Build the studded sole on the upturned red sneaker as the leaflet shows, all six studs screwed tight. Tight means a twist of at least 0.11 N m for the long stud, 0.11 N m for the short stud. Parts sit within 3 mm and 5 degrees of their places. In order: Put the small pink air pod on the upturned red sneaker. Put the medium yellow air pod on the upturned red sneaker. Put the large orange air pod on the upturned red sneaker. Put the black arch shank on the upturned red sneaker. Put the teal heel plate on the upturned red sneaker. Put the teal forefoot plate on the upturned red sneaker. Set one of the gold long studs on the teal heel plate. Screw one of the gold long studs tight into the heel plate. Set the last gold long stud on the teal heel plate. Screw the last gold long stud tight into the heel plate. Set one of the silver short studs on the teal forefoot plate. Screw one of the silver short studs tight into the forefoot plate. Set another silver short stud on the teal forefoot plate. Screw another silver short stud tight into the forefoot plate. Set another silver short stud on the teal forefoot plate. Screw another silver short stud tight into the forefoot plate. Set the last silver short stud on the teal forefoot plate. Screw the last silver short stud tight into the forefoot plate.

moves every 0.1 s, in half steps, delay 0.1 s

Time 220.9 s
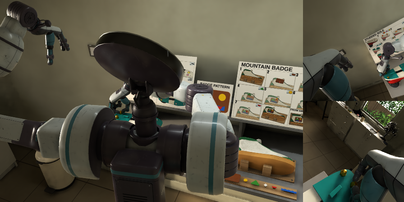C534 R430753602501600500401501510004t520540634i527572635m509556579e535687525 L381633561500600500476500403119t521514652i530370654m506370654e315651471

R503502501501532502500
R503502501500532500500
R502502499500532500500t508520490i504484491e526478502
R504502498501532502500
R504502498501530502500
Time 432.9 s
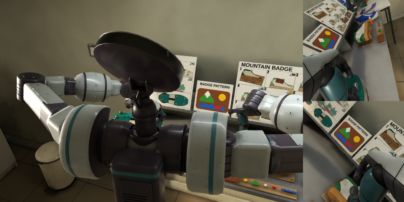C534 R584733523500600500508500600009t524538633i526579635m508555593e652663405 L479748570499600501400500490012t524465633i526419635m509446592e354656528

hold
hold
L499512498499500498500t500498500i500502500
L499522498t500498499i500502499
L497518499t500499500i500501500e504502503
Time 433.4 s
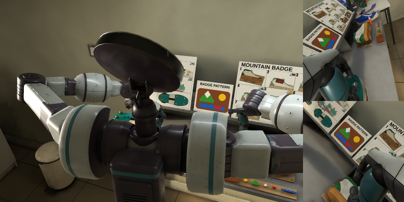C534 R584732523500600500508500600009t524538633i526579635m508555593e652663405 L478750569500600500400500490011t524464633i526420635m509446592e354657529

Li500501500
Lt500498499i500503499m500500498
Lt501500500i500501500m500500501
Li500501500m500500501
Lt500500501i500500501
Lt499496500i500504500
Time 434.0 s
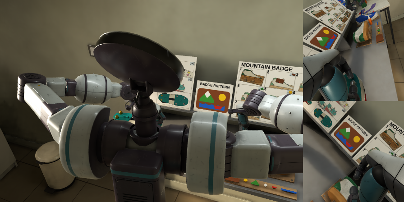C534 R584732523500600500508500600009t524538633i526579635m508555593e652663405 L478751569500600500400500490009t525463633i526422635m509446593e355657529

hold
Lt500495500i501505500
Li500504500
Lt500502500i500504500
Lt500501500i500501500
Lt501499499i501502499m500500499
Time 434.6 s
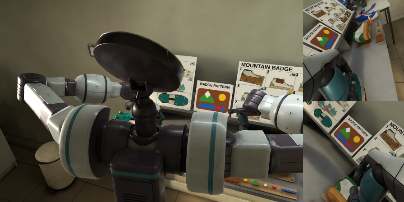C534 R584732523500600500508500600009t524538633i526579635m508555593e652663405 L478751569500600500400500490002t524459634i527427636m509446593e355657529

Lt501496498i501503498m500500496
Lt501495498i501504498
Lt500494498i500505498m500500496
Lm500500496
Lm500500496
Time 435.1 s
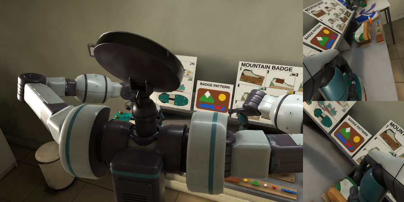C534 R584732523500600500508500600009t524538633i526579635m508555593e652663405 L478751569500600500400500490002t524459633i527428635m509446589e355657529

Lt501495498m500500496
Lm500500496
hold
Lm500500496
hold
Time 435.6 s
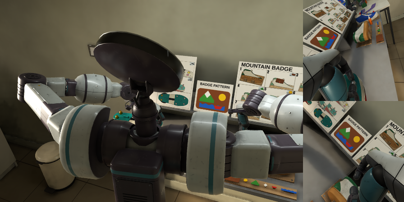C534 R584732523500600500508500600009t524538633i526579635m508555593e652663405 L478751569500600500400500490002t524459633i527427636m509446582e355657529

hold
Lm500498498
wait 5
Lt500498499i500502499m500500501
Lt500504500i501496500m500500503
Li500495500m500500504
hold
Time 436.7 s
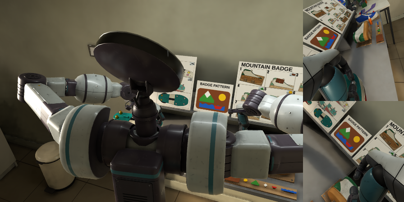C534 R584732523500600500508500600009t524538633i526579635m508555593e652663405 L478751569500600500400500490004t524459633i527427635m509444579e355657529

Lt501502500i499498500m500500503
hold
Lt501500500i499501500m500500502
Lt501497500i500504500
Lt501493499i501507499m500500501
Lt501491498i502509498m500500501
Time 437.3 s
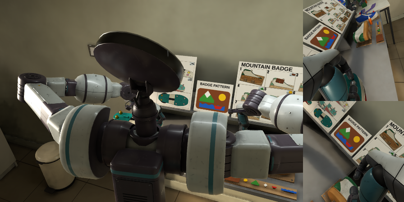C534 R584732523500600500508500600009t524538633i526579635m508555593e652663405 L478751569500600500400500490007t525462633i526425636m509444584e355657529

Lt499493498i501507498
Lt498493498m500500501
Lt497493498i502507497
Lt496493498i503507497
Lt496492497i504508497m500500501
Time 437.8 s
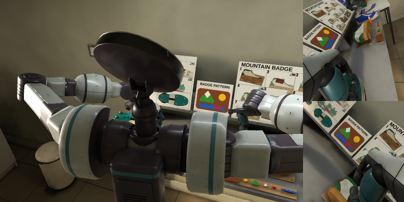C534 R584732523500600500508500600009t524538633i526579635m508555593e652663405 L478751569500600500400500490003t524459634i528427636m509444586e355657529

Lt496491497i504508497
Lt496491497i503508497
Lt497490497i502509496
Lt498490497
Lt496497499i502501499
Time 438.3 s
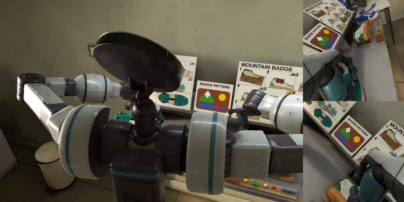C534 R584732523500600500508500600009t524538633i526579635m508555593e652663405 L478751569500600500400500490000t516457634i536431636m509444586e355657529

Lt495500500i503498500
Lt496502500i503497500
Lt500504500i500495500
Lt506506500i494494500
Lt512505500i490494500
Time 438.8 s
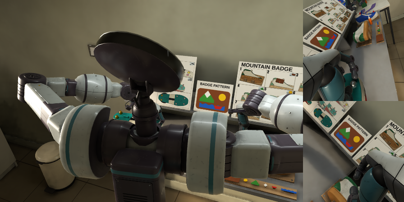C534 R584732523500600500508500600009t524538633i526579635m508555593e652663405 L478751569500600500400500490002t512458634i538428635m509444586e355657529

Lt512504499i490496500
Lt508500499i494500499
Lt504495499i498505499
Lt501491499i500509499
Lt499492498i501509498
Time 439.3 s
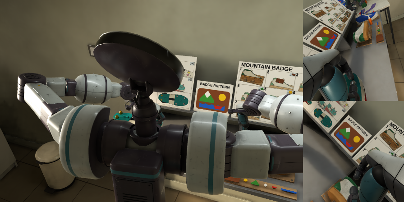C534 R584732523500600500508500600009t524538633i526579635m508555593e652663405 L478751569500600500400500490004t525460633i527426635m509444586e355657529

hold
Lt498493497
Lt498493497i503507497
Lt497492497i504507497
Lt495491497i504508497
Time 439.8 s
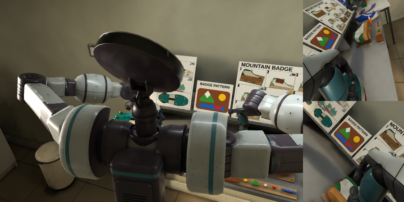C534 R584732523500600500508500600009t524538633i526579635m508555593e652663405 L478751569500600500400500490003t523459634i528428636m509444586e355657529

L500502500t495491498i503508497
Lt496490497i502509497
Li501509497
Lt496496499i502503499
Lt496499499i503500499
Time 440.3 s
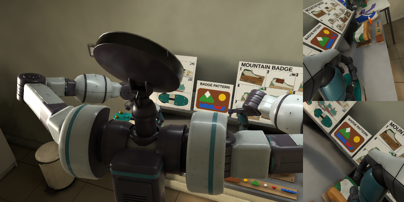C534 R584732523500600500508500600009t524538633i526579635m508555593e652663405 L478751569500600500400500490000t515457634i535431636m509444586e355657529

Lt496500500i504497500
Lt498502500i502496500
Lt504505500i497494500
L500500500t510506500i491494500
Lt513505500i489495500
